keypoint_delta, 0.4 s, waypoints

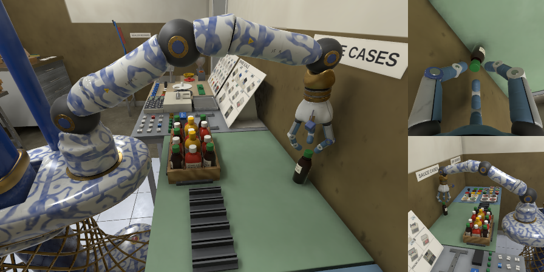R 315 316 460, 17 99 0, -47 8 88, 38, tips 0 -27 146, 23 13 147, -23 13 146. Base. Camera 465, 0 53 85, 100 0 0

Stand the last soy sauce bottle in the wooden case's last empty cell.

R506503499505498496500500504t500500500i500500500m500500500 B500500500
